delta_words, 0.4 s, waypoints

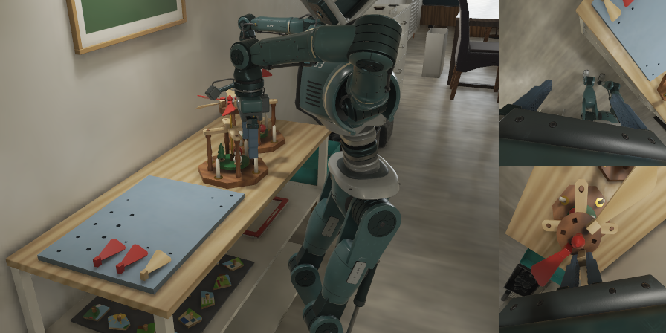R -19 549 2100, 0 100 5, -88 2 -47, 14. L -11 455 1100, 0 100 0, -12 0 99, 110. Base. Camera 1613, -1 42 91, 100 3 0

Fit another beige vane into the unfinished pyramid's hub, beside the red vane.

R left 1 down 4 away 2 close 14 B500500500
